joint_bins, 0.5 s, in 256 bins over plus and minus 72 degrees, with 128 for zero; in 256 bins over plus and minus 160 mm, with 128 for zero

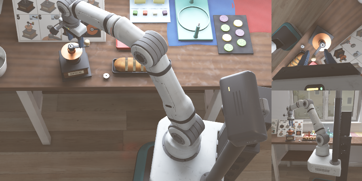R joints 29 25 78 0 77 92, 562 -280 220, 0 0 -100, 86 -51 0, 51. Torso joints 355. Base. Camera 185 652 1533, 6 -49 -87, -99 -16 2

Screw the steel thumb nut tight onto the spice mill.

132 115 155 128 113 23 111 128 128 128 128
